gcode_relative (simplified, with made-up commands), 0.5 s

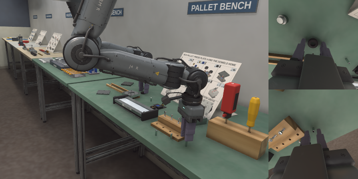R 240 -333 45, 0 0 -100, -40 -92 0, 22. L 487 234 22, 0 0 -100, -3 -100 0, 46. Base. Camera -308 -756 408, 56 77 -29, 81 -58 4

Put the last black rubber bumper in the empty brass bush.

T2 G91 G1 X-0.6 Y1.1 Z-8.7 A0.0 B0.0 C0.0 S5.9
